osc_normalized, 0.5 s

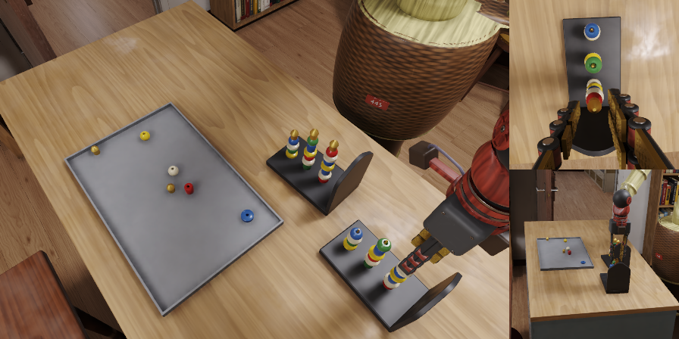R 639 198 171, 0 -1 -100, -94 34 0, 34. Base. Camera 920 93 668, -46 -31 -83, -55 84 0

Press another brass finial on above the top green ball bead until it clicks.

[0.040, -0.344, 0.273, 0.006, 0.007, 0.162, 0.49, 0.000, 0.000, 0.000]
